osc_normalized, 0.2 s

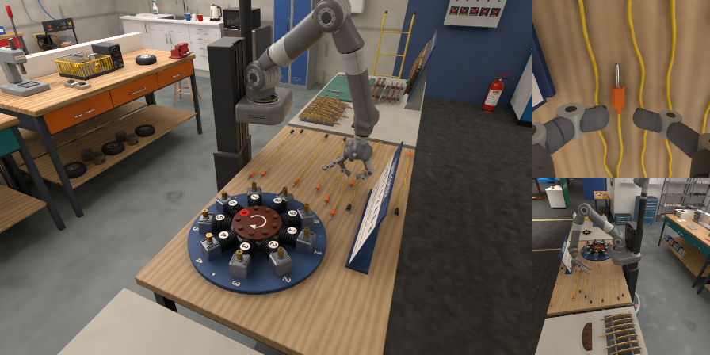R 487 -101 882, -3 1 -100, -94 35 3, 24, tips 0 -25 158, 30 123 158, 0 22 160, -30 116 164. Base. Camera 410 -1305 1644, -21 80 -56, 97 25 0

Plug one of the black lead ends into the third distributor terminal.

[-0.003, -0.008, -0.032, 0.000, 0.000, 0.000, 0.69, 0.000, 0.000, 0.000, 0.000, 0.000, 0.000, 0.000, 0.000, 0.000, 0.000, 0.000, 0.000, 0.000, 0.000, 0.000]
